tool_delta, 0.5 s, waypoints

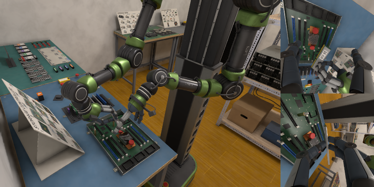R -87 555 597, 74 55 38, 49 -83 26, 0, tips 0 -10 145, 12 8 147, -12 7 146. L -15 530 530, -30 95 -12, -58 -28 -77, 126, tips 0 76 145, 12 -74 146, -12 -74 146. Base. Camera 702, 4 57 82, 100 -7 0

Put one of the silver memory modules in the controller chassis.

R496497497517500496499t500515492i500488495m500488494 L531510485509502451500t500500500i500499500m500500500 B500500500
